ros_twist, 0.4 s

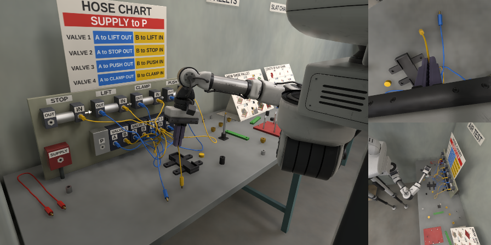R 645 -5 149, -2 20 -98, 23 95 19, 3. Base. Camera 100 467 504, 69 -63 -36, -67 -74 2

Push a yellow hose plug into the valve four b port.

twist: {linear: {x: 0.066, y: 0.004, z: -0.056}, angular: {x: 0.00, y: 0.00, z: 0.00}}
gripper: {position: 0.000}
cmd_vel: {linear: {x: 0.000, y: 0.000}, angular: {z: 0.000}}
